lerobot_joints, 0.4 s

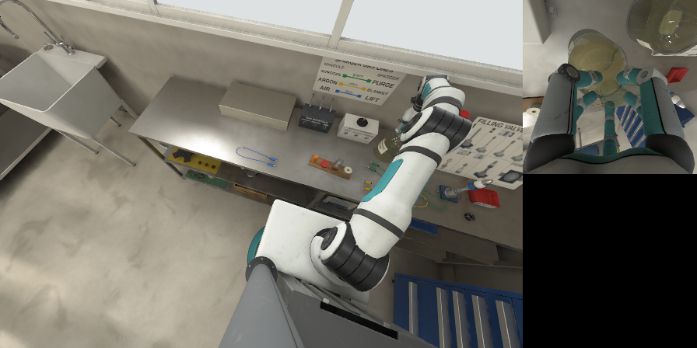R joints 17 66 47 157 -66 -52, 741 -305 204, -6 -35 -93, -71 -64 29, 47, tips 0 -32 145, 29 -10 146, 18 27 147, -18 24 146, -28 -10 146. Torso joints 806. Base. Camera 0 204 909, 38 13 -92, 33 -94 0
{"j1.pos": 17.3, "j2.pos": 66.0, "j3.pos": 46.8, "j4.pos": 157.2, "j5.pos": -66.0, "j6.pos": -51.8, "grip.pos": 29, "thumb_x.pos": 0.0, "thumb_y.pos": -31.7, "thumb_z.pos": 145.3, "index_x.pos": 28.7, "index_y.pos": -9.5, "index_z.pos": 145.5, "middle_x.pos": 18.2, "middle_y.pos": 26.7, "middle_z.pos": 146.6, "ring_x.pos": -17.8, "ring_y.pos": 24.1, "ring_z.pos": 146.0, "little_x.pos": -28.3, "little_y.pos": -10.0, "little_z.pos": 145.5, "t1.pos": 806.0, "forward.pos": 0.0, "left.pos": 0.0, "turn_left.pos": 0.0}

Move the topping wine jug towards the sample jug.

{"j1.pos": 17.2, "j2.pos": 66.1, "j3.pos": 47.0, "j4.pos": 157.2, "j5.pos": -66.0, "j6.pos": -51.7, "grip.pos": 42, "thumb_x.pos": 0.0, "thumb_y.pos": -40.0, "thumb_z.pos": 146.3, "index_x.pos": 38.1, "index_y.pos": -12.3, "index_z.pos": 146.6, "middle_x.pos": 25.9, "middle_y.pos": 34.4, "middle_z.pos": 145.5, "ring_x.pos": -23.8, "ring_y.pos": 32.9, "ring_z.pos": 146.1, "little_x.pos": -37.5, "little_y.pos": -12.6, "little_z.pos": 146.6, "t1.pos": 805.9, "forward.pos": 0.0, "left.pos": 0.0, "turn_left.pos": 0.0}
